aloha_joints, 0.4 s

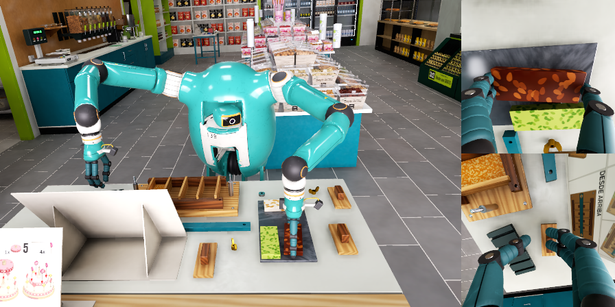R joints 113 72 -110 87 112 -72 29, 519 -334 163, -1 -1 -100, 100 1 -1, 23, tips 0 -21 145, 12 20 147, -12 19 146. L joints 75 60 -70 76 -95 77 36, 545 312 24, 0 0 -100, 100 6 0, 126, tips 0 76 145, 12 -75 146, -12 -74 146. Torso joints 469. Base. Camera 1425 349 696, -89 -22 -40, -22 97 -5
[1.311, 1.041, -1.230, 1.334, -1.653, 1.352, 0.630, 1.00, 0.000, 0.076, 0.145, 0.012, -0.075, 0.146, -0.012, -0.074, 0.146, 1.967, 1.260, -1.921, 1.518, 1.955, -1.249, 0.511, 0.18, 0.000, -0.021, 0.145, 0.012, 0.020, 0.147, -0.012, 0.019, 0.146, 0.469, 0.000, 0.000, 0.000]

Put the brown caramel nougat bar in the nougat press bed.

[1.341, 1.064, -1.218, 1.368, -1.635, 1.393, 0.647, 0.94, 0.000, 0.034, 0.151, 0.012, -0.042, 0.153, -0.012, -0.042, 0.153, 1.968, 1.262, -1.921, 1.520, 1.955, -1.249, 0.512, 0.18, 0.000, -0.020, 0.146, 0.012, 0.020, 0.147, -0.012, 0.020, 0.147, 0.469, 0.000, 0.000, 0.000]
